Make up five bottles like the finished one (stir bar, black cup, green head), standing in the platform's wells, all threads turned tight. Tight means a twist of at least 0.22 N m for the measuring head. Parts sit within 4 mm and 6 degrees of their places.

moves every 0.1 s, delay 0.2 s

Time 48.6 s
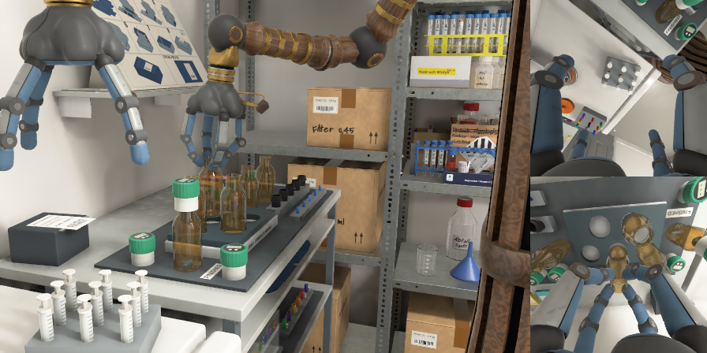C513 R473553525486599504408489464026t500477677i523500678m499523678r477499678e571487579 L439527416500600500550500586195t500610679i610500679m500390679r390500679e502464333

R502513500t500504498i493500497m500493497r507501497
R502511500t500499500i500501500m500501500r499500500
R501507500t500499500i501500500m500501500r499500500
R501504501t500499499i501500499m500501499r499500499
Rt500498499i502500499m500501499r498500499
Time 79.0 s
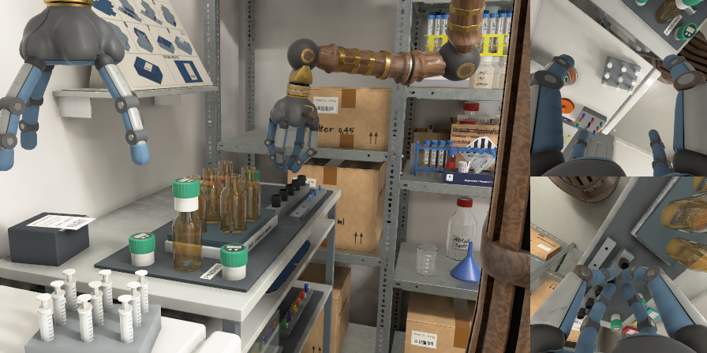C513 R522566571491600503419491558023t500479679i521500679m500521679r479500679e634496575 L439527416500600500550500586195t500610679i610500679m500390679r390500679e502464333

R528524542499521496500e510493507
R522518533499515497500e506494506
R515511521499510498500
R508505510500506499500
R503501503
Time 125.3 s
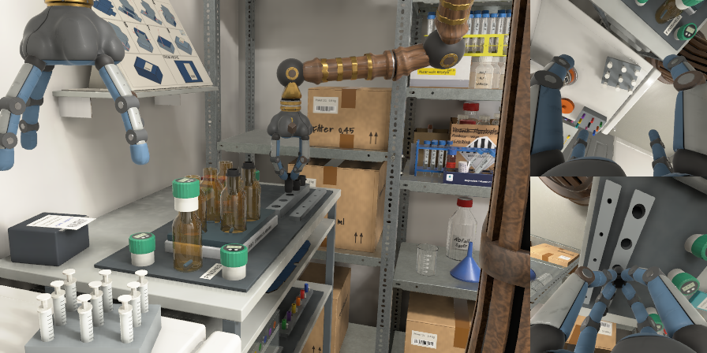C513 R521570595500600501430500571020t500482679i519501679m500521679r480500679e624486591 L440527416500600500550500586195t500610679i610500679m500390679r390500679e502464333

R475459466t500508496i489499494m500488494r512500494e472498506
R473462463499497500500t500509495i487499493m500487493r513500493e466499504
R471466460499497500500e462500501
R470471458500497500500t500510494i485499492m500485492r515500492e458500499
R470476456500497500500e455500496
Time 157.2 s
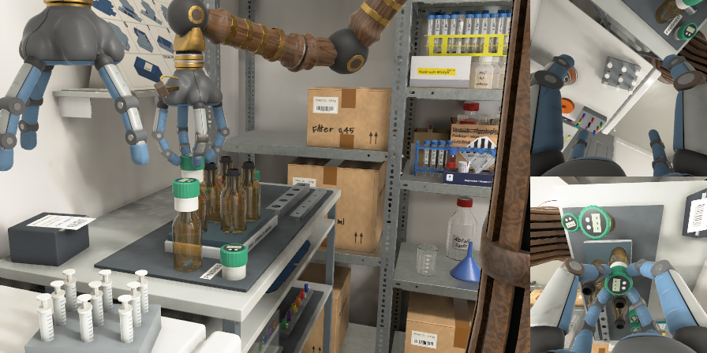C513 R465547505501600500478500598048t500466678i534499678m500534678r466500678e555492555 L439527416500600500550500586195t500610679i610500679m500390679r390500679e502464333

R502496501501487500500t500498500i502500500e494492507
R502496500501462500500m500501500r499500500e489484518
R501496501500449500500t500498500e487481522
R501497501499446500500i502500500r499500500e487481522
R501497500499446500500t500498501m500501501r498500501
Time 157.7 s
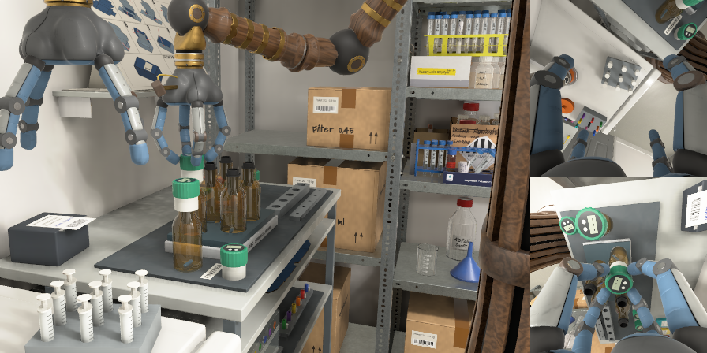C513 R465546505500600501447499585053t500464678i536499678m500537678r464500678e553489559 L439527416500600500550500586195t500610679i610500679m500390679r390500679e502464333

R502498500500446500500t500498501e486478520
R502498501500447500500m500501501
R501498501499447500500r499500500e485475518
R501499500499447499500
R501499501500448500500i501501501
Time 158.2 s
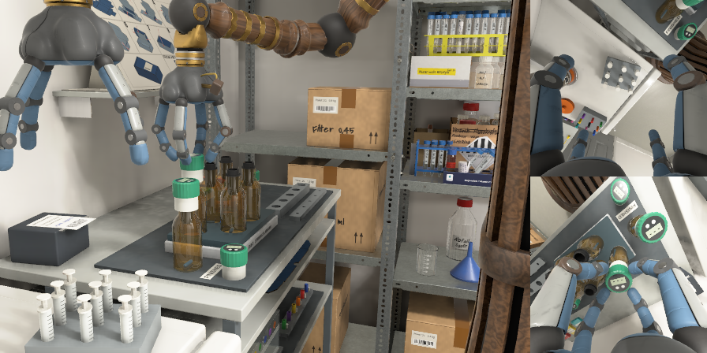C513 R465545505499600500400499498057t500462679i538499678m500538679r462500679e547477571 L439527416500600500550500586195t500610679i610500679m500390679r390500679e502464333

R502499500500448500500e485476513
R502499500500448500500
R501499501500449499500
R502499500499449499500e486476508
R502499500499449500500
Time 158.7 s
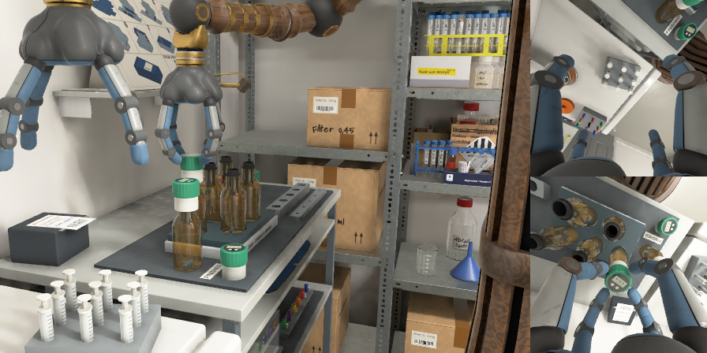C513 R465545505499600501439500421057t500462679i539500679m500538679r462500679e541467577 L439527416500600500550500586195t500610679i610500679m500390679r390500679e502464333

R502499500500449500500
R501499500500450500500e487478503
R501499501500451500500
R502498501500451500500
R502499500499451500500e489481501
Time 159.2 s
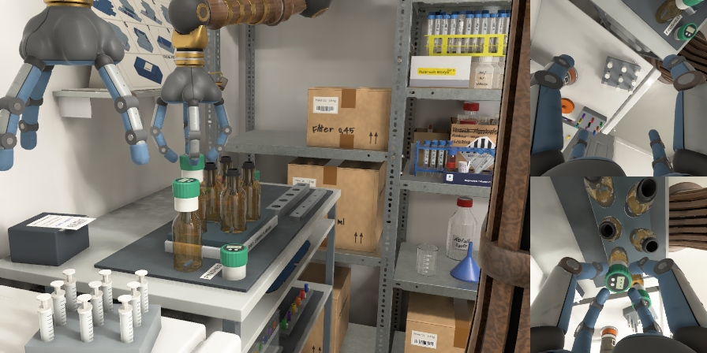C513 R465545505500600500531500405057t500462679i539500679m500538679r462500679e534455581 L439527416500600500550500586195t500610679i610500679m500390679r390500679e502464333

R501500500499451500500
R501500501500451500500
R502500500500451500500e490483498
R502500501500451500500
R502500501500459500500t500506500i493500500m500494500r505500500
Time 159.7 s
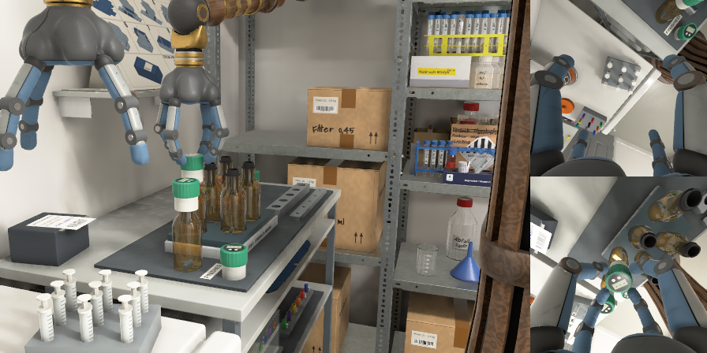C513 R465545505500600500595500468057t500462679i539500679m500538679r462500679e529445582 L439527416500600500550500586195t500610679i610500679m500390679r390500679e502464333

R501500500500472500500t500511500i488500500m500489500r510500500
R502502500499485500500t500512500i487500499m500488500r511500500
R502503501500494500500t500502498i495500497m500495497r503500498
R502504501500499500500t500509494i485499491m500484491r513501492
Rt500517490i475499485m501474485r524501486
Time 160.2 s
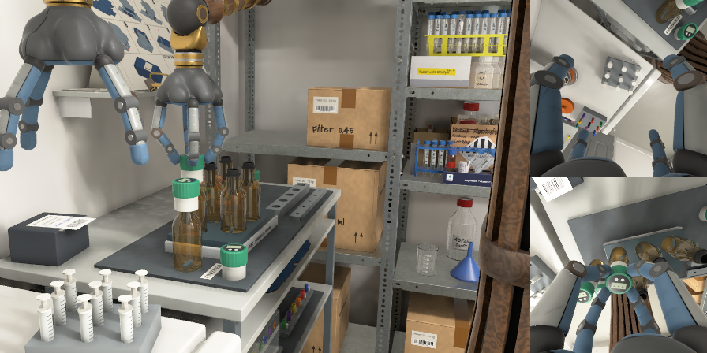C513 R465546505500600500597500524045t500468681i533501681m500533681r467499680e526439581 L439527416500600500550500586195t500610679i610500679m500390679r390500679e502464333

Rt500519490i472499485m501473485r526501486
Ri473499486r525501487
hold
R503501500500512500500e500501499
R502502500500531500500
R502503500500545500500
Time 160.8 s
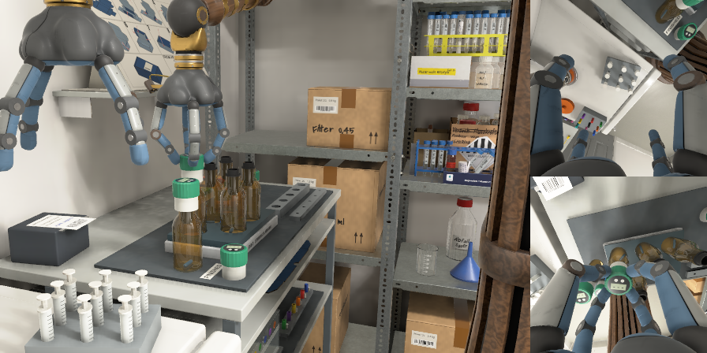C513 R465546505500600500597500522043t500468678i532500678m500532678r468499677e526439581 L439527416500600500550500586195t500610679i610500679m500390679r390500679e502464333

R502503501500549500500
R502503501500550500500e508519498
R502503501500551500500
R502503501500551500500
R502503501500552500500e509522495
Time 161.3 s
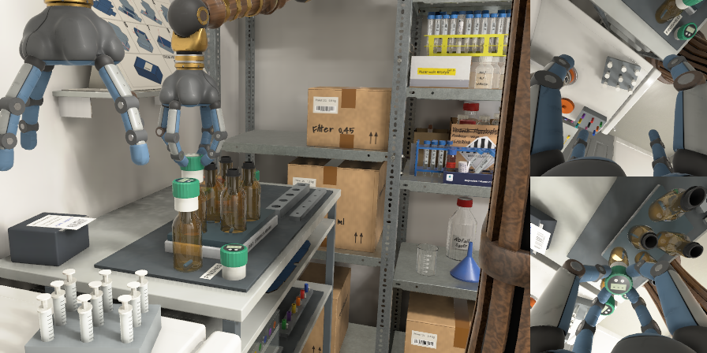C513 R465547505500600500587500451043t500469678i532500678m500532678r468499677e530446581 L439527416500600500550500586195t500610679i610500679m500390679r390500679e502464333

R502503501500552500500
R502503501500552500500
R502503501500552500500e511523492
R502503501500552500500
R502503501500552500500
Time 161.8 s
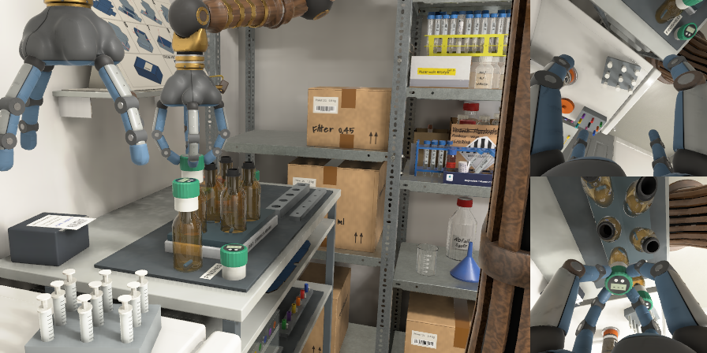C513 R465547505500600499501499400043t500469678i532500678m500532678r468500677e537460579 L439527416500600500550500586195t500610679i610500679m500390679r390500679e502464333

R502503501500552500500e510523488
R501503501500553500500
R501503501500554500500
R502503501500554500500e511524484
R502503501501554500500
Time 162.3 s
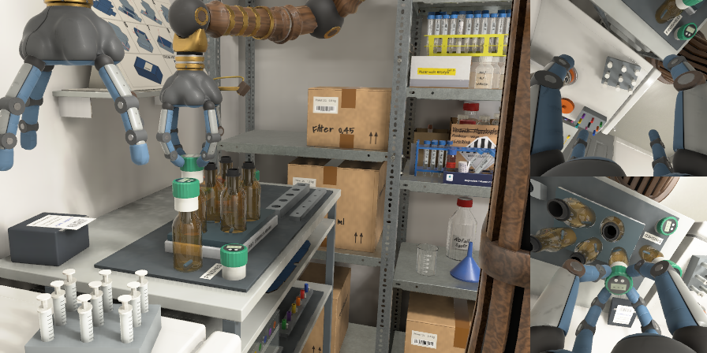C513 R465547505500600500418500443043t500469678i532500678m500532678r468500677e544472574 L439527416500600500550500586195t500610679i610500679m500390679r390500679e502464333

R502503501501555500500
R502503501500555500500e512522481
R502503501500554501500t500514493i478499489m501478489r520501491
R502503501501555500500t500506498i491500497m500491497r508500497
R502503501501557500500t500499500i501500500m500501500r499500500e510519477
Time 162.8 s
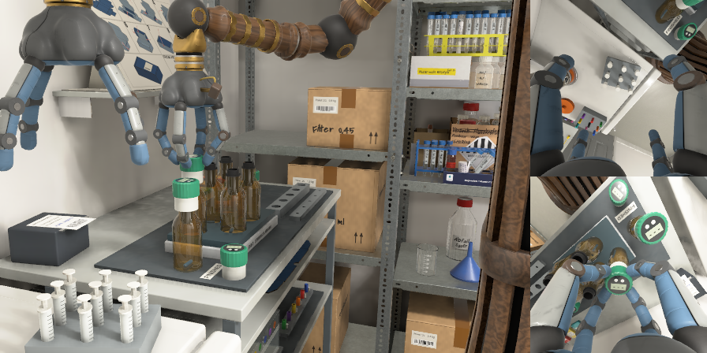C513 R465547505500600500408500539043t500468678i532500678m500532678r468499677e551484564 L439527416500600500550500586195t500610679i610500679m500390679r390500679e502464333

R502503501501557500500t500499500m500501500r499500500
R502502501500556500500t500499500i501500500m500502500r499500500
R502500502500540500500t500498500i502500500m500502500r498500500e506510484
R502497501501517501500i502500500m500502500r498500500
R502496501501488501500t500498499i502501499
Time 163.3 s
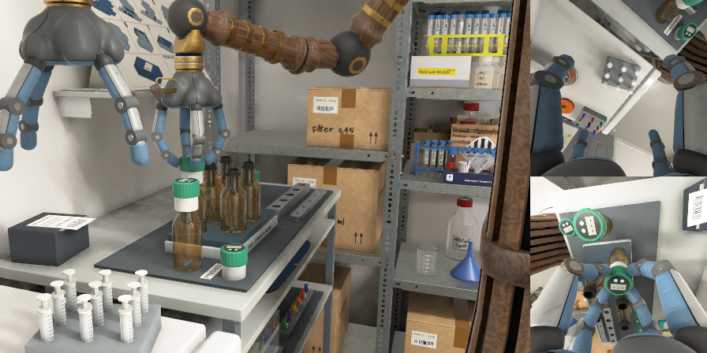C513 R465547504501600500477501597048t500466678i534500678m500534678r466500678e556493554 L439527416500600500550500586195t500610679i610500679m500390679r390500679e502464333

R502497501500463500500e490487516
R501496502500450500500t500499500i502500500m500502500
R502497501500446500500t500498501i502500501r498500501e486480523
R502498500500445500500m500502500
R502498500500446500500e485478521
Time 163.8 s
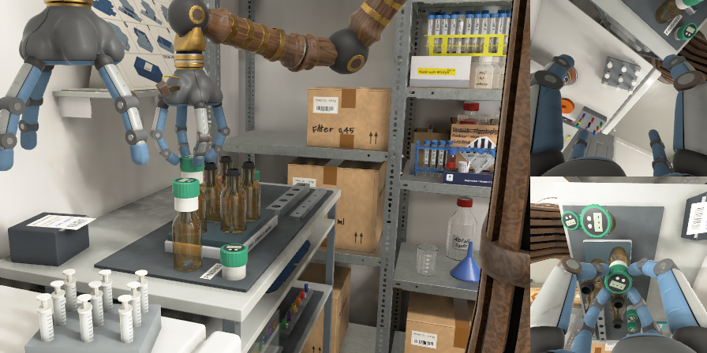C513 R465546505500600501439499579053t500463678i537500678m501537678r464500678e552487561 L439527416500600500550500586195t500610679i610500679m500390679r390500679e502464333

R501498501499446499500i501500500
R501499501499446499500r499500500e485476518
R501499500499447500500
R502499500500447500500t500499500e486475514
R502499501500448500500
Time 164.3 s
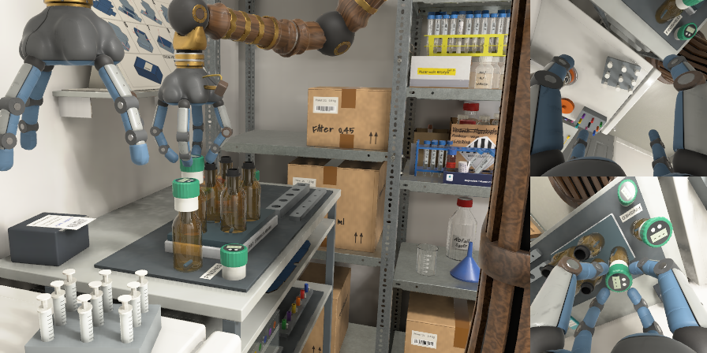C513 R465546505500600501400500497056t500462678i538500679m501538678r462500678e547478570 L439527416500600500550500586195t500610679i610500679m500390679r390500679e502464333

R501498501500449500500
R502499500499449499500e485476510
R502499500499448499500
R501499501500448500500
R501499500500449500500e487477505
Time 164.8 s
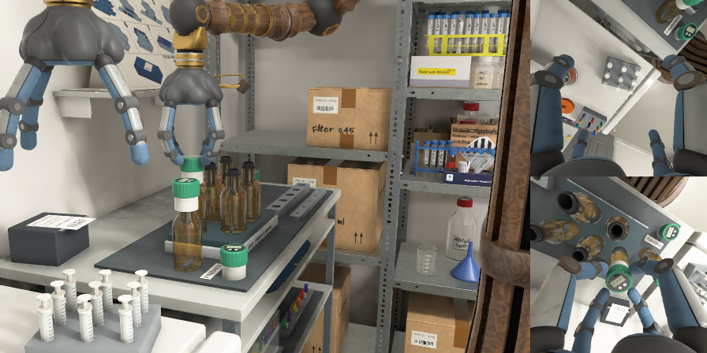C513 R465546505500600500456500410057t500461678i538500679m501538678r462500678e538462578 L439527416500600500550500586195t500610679i610500679m500390679r390500679e502464333

R502499500500450500500
R502499500500451500500
R502499500499451500500e489480502
R501499501499451500500
R501500501500451500500
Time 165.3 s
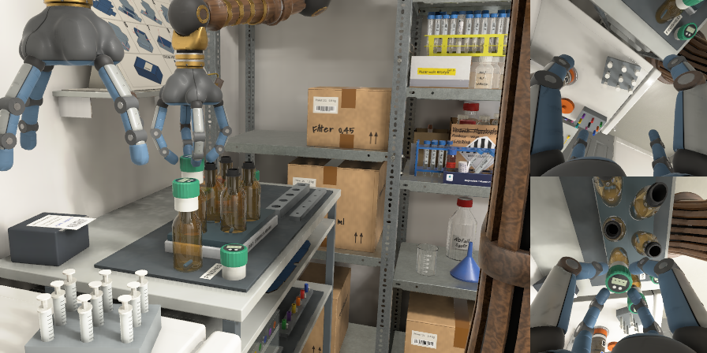C513 R465546505500600500541500409057t500461678i538500679m501538678r462500678e534453581 L439527416500600500550500586195t500610679i610500679m500390679r390500679e502464333

R502501500500452500500t500501500i499500500r501500500e489483498
R501501501500462500500t500506500i494500500m499494500r506500500
R501501501500476500500t500511500i489500500m499489500r511500500
R502501500499488500500t500511500i489500500m500489500r511500500
R502502500499498500500t500500499i498500499m500498499r502501499
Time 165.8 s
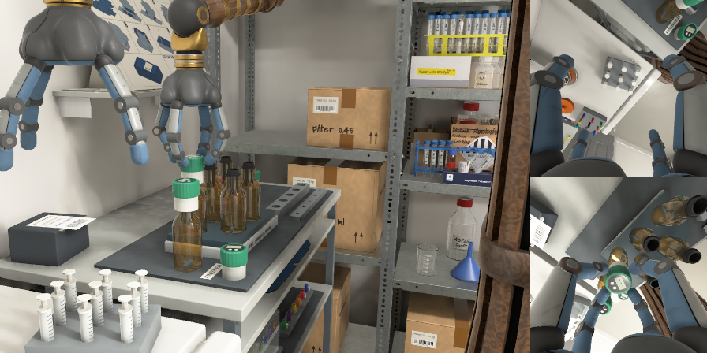C513 R465547505500600500596500472054t500463679i537500679m500537678r463500679e528443581 L439527416500600500550500586195t500610679i610500679m500390679r390500679e502463333

R502504501500517500500t500507495i488499493m500487493r513501493
R502505501500536500500t500515491i477499487m500477486r523501486e505515497
R502504501500547500500t500518491i474500485m500473485r527500485e507518497
R502503501500551500500m499475486e509521497
R502503501500553500500i475501487m499475487r525500487
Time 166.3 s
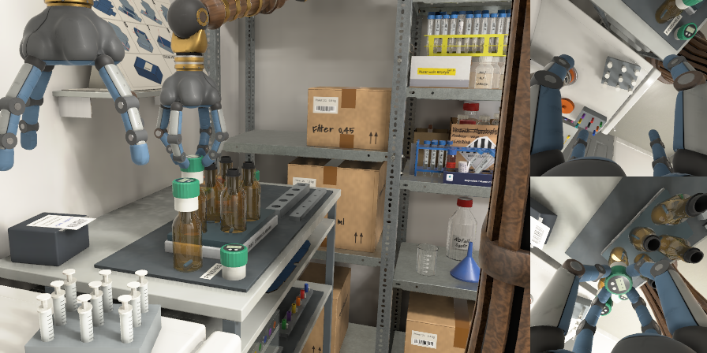C513 R465547505500600499587499451044t500468678i532500678m500532677r468500678e530447581 L439527416500600500550500586195t500610679i610500679m500390679r390500679e502464333

R502503501500553500500
R502503501501552500500e510522493
R502503501501552500500
R501503501500552500500
R502504501500552500500e511523491
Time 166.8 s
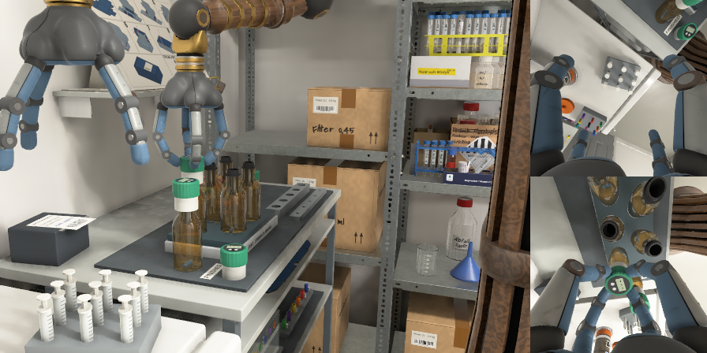C513 R465548505500600500509500400044t500469677i532500677m500532677r468500678e537459579 L439527416500600500550500586195t500610679i610500679m500390679r390500679e502464333

R502504501500552500500e510522489
R502505501500553500500e512525487
R502507501500554500500e513526485
R502508501500555500500e513526483
R502509501500555500500e513526482
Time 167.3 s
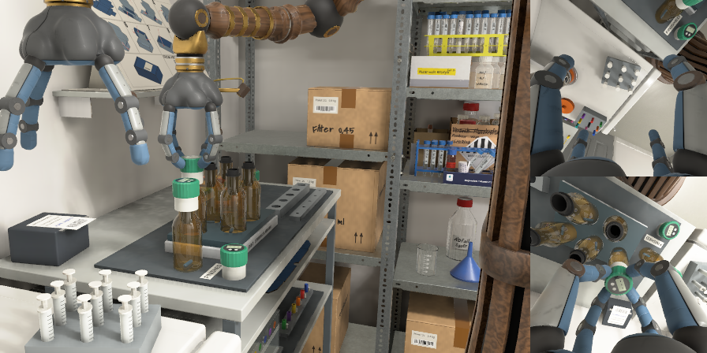C513 R465548505500600500423500437043t500469677i532500677m500532677r468499677e543471574 L439527416500600500550500586195t500610679i610500679m500390679r390500679e502464333

R502509501500554500500e513526480
R502509501500554500500e513525479
R502508501500555500500e513524478
R502508501501555500500e513523477
R502508501501556500500e512522476
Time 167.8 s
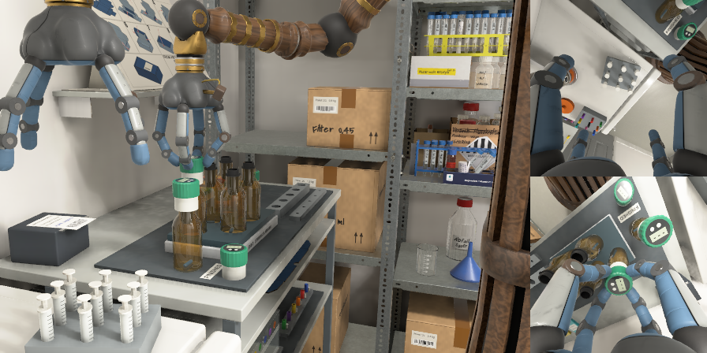C513 R465548505500600500402500522043t500469677i532499677m501532677r469500677e549481567 L440527416500600500550500586195t500610679i610500679m500390679r390500679e502464333

R503508501501557500500e512520475
R503508501501554500500e511518476
R502508501501543500500e508513481
R502508502501530500500
hold
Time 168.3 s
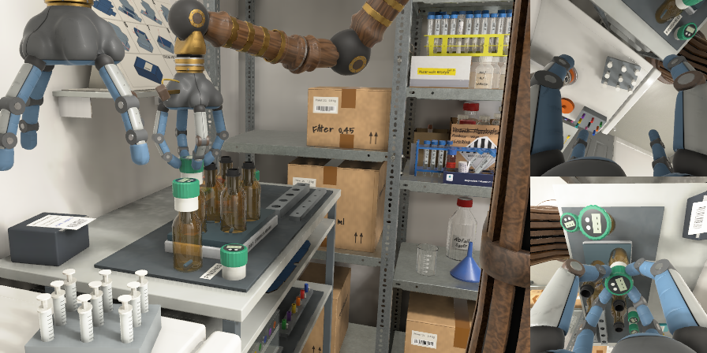C513 R465548504500600500466500594043t500468677i533498677m503532677r469502677e555492556 L440527416500600500550500586195t500610679i610500679m500390679r390500679e502464333

R502508502501506499500
hold
hold
R502505502500500500500t500514493i477502489m497479490r521498490
R502502502500499500500t500506497i490501496m499491496r509499496
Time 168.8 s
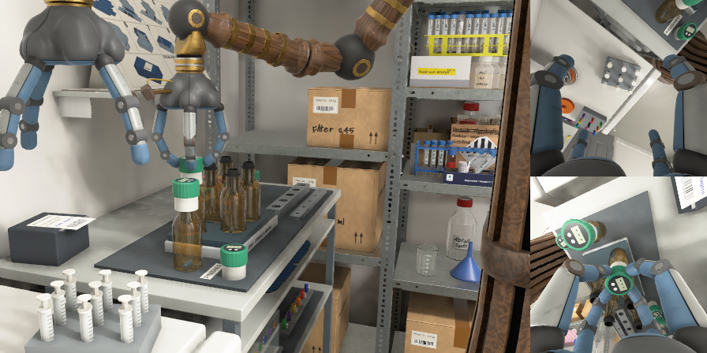C513 R465548504500600500490500600043t500469677i533497677m504532677r470502677e557494553 L439527416500600500550500586195t500610679i610500679m500390679r390500679e502464333

R502500502501500499500t500499500i500499500m501500500r500501500
R502499501i501500500m501501500r499501500
R502498501t500499500i501500500m501501500r499501500
R502497501500501500500t500498500i501500500m500502500r498500500
R502497501
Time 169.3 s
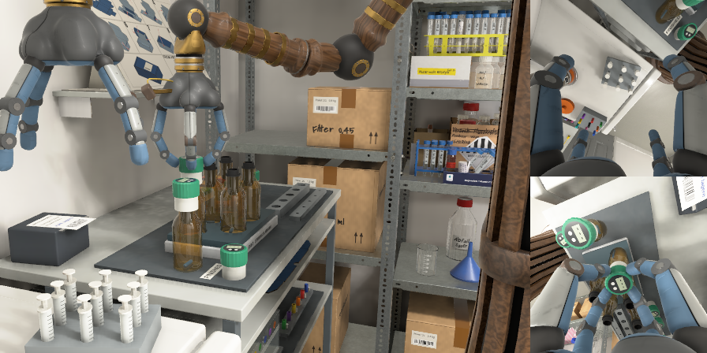C513 R465548505500600500488500599047t500466678i535497678m504533677r468502677e556494553 L439527416500600500550500586195t500610679i610500679m500390679r390500679e502464333

Ri501500499r499500499
hold
hold
hold
hold
R502489500500498500500t500498500i501500501m500502500r498500501
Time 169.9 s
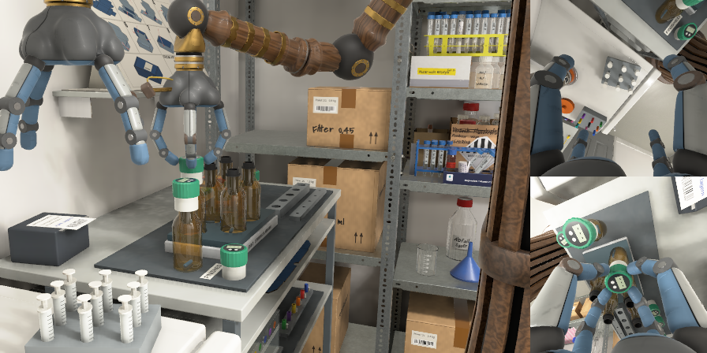C513 R465547505500600500489500599051t500464678i536497677m504535677r466502677e556494553 L439527416500600500550500586195t500610679i610500679m500390679r390500679e502464333

R503478500500493500500
R504476497500475500500t500498500i502501501m499502500r497500501e488487514
R507481492500457500500t500498501i502502501m497503501r496499501e486482519
R511488487500449500500t500498501i503502501m497503501r496499501e487482518
R515494480500447500500t500498501e487484515
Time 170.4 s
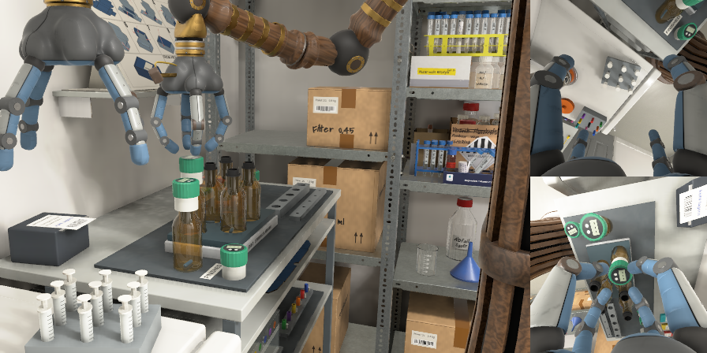C513 R466539503500600501463499593055t500462678i538498678m504537678r464502677e554491556 L439527416500600500550500586195t500610679i610500679m500390679r390500679e502464333

R517497476500446499500t500498500m499502501r498499501e486484513
R518497476500446499500e485482511
R517497476499446499500m499501500e484480510
R518497476499446499500r499500500e482479509
R517498476499446499500e480479506
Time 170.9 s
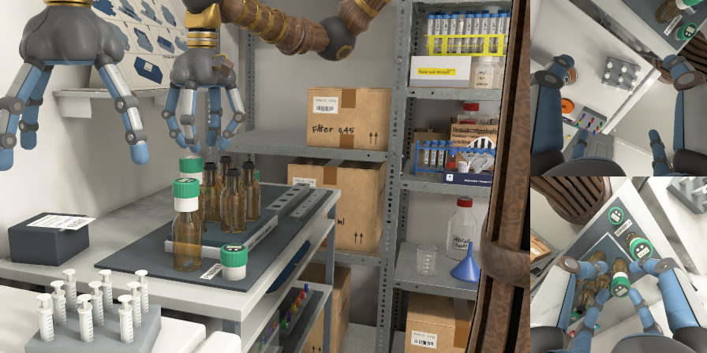C513 R475536491499600501400499507061t500459679i540500679m501540679r460500679e546480565 L439527416500600500550500586195t500610679i610500679m500390679r390500679e502464333

R517500476499446499500e480479504
R517504476500446500500e480479501
R518509475500446500500e480480498
R518517476499446499500e482483494
R516527477499448499500e484487491
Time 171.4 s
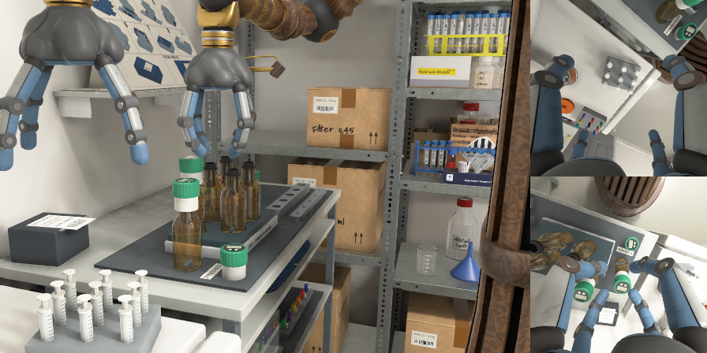C513 R483538477499600501444500417061t500459679i540500679m500541679r459500679e536469567 L439527416500600500550500586195t500610679i610500679m500390679r390500679e502464333

R513540482499458500500e489496488
R510550487500470500500
R506553493499483500500
R504551498
R502539501
